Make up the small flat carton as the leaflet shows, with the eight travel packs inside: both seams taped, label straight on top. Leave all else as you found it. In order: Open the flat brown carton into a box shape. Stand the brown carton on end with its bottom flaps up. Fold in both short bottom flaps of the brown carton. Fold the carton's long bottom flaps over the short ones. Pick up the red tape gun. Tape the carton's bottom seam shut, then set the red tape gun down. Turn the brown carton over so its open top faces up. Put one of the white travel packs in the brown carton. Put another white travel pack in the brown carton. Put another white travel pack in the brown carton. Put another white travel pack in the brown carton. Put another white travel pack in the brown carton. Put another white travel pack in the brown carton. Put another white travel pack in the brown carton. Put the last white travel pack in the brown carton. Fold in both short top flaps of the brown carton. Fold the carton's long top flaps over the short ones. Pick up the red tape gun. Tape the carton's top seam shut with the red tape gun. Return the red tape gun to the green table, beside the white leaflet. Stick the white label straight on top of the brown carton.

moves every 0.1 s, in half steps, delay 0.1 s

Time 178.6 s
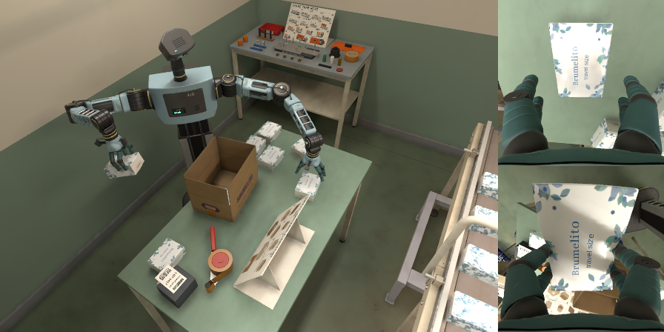C546 R349749502515598487509512599071t518459631i519546631m481546631r481455631e286718558 L563810529500600500410500543112t518568630i519432630m481432630r481568630e530732595

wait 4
L497498501
hold
hold
L497530501
L496562498
L496582498
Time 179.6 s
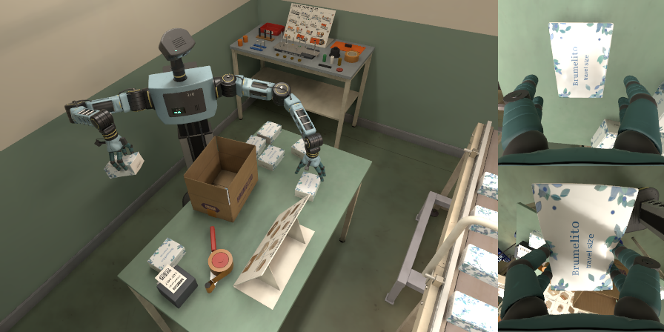C546 R349749502515598487509512599071t518459631i519546631m481546631r481455631e286718558 L563811529501600500410500543112t518568630i519432630m481432630r481568630e529732594

L496582498t500493501i500508501m500507501r500492501
L498562499t500487501i500514501m500513501r500486501
L497538501i500511501m500511501r500489501
Lt500489500i500511500m500512500r500489500
Lt500489500i500511500m500511500r500489500
